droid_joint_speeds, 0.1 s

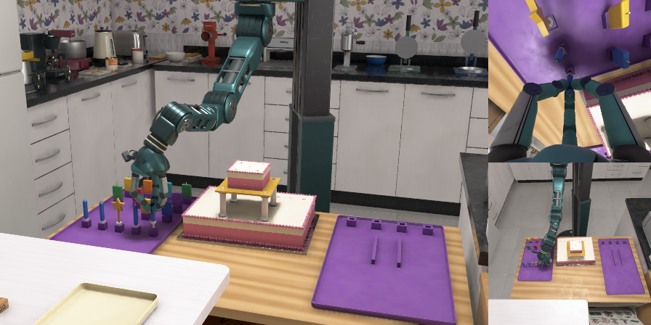R joints -61 47 55 -28 -74 -134, 410 490 89, 0 0 -100, -96 -28 0, 6, tips 0 -11 151, 10 6 151, -10 6 151. Torso joints 688. Base. Camera 347 1959 653, -11 -95 -29, -99 12 1

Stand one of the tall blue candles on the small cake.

[-0.13, 0.00, 0.69, 0.08, -0.59, -0.35, 1.00, 0.000, -0.011, 0.002, 0.010, 0.010, 0.010, -0.010, 0.010, 0.010, 0.000, 0.000, 0.000, 0.00]
